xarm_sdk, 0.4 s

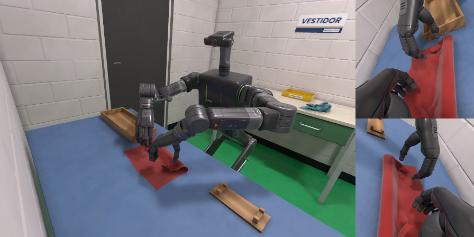R 604 16 856, 0 0 -100, 61 79 0, 62, tips 15 6 124, 21 84 126, 4 82 125, -13 84 122, -28 86 110. L 630 168 857, 0 0 -100, -48 88 0, 60, tips 15 -10 124, 21 -84 126, 4 -84 125, -13 -82 122, -28 -86 109. Base. Camera 980 582 1266, -63 -66 -41, -74 67 7
right.set_servo_cartesian([604.0, 16.4, 856.2, 179.9, -0.3, 142.4])
right.set_gripper_position(546)
right.move_thumb(15.3, 6.1, 123.9)
right.move_index(21.0, 83.5, 125.5)
right.move_middle(3.8, 82.0, 125.4)
right.move_ring(-13.0, 83.6, 122.0)
right.move_little(-28.0, 85.6, 109.7)
left.set_servo_cartesian([630.3, 168.4, 857.1, -179.8, 0.1, -151.4])
left.set_gripper_position(529)
left.move_thumb(15.3, -9.7, 124.2)
left.move_index(21.0, -84.5, 125.6)
left.move_middle(4.3, -84.4, 125.2)
left.move_ring(-12.8, -81.8, 121.9)
left.move_little(-27.9, -86.0, 109.4)
base.move(0.0, 0.0, 0.0)

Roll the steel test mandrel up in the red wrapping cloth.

right.set_servo_cartesian([624.8, -43.6, 905.6, 180.1, 0.0, 130.2])
right.set_gripper_position(541)
right.move_thumb(15.2, 9.0, 124.4)
right.move_index(21.0, 84.4, 125.5)
right.move_middle(3.8, 85.0, 125.1)
right.move_ring(-12.5, 84.6, 121.9)
right.move_little(-27.8, 86.6, 109.2)
left.set_servo_cartesian([603.5, 153.8, 887.8, -173.5, 2.7, -138.6])
left.set_gripper_position(533)
left.move_thumb(15.4, -9.1, 124.4)
left.move_index(20.7, -84.1, 125.3)
left.move_middle(4.4, -84.8, 124.9)
left.move_ring(-12.2, -85.0, 121.7)
left.move_little(-27.7, -86.9, 109.1)
base.move(0.0, -0.1, 0.0)
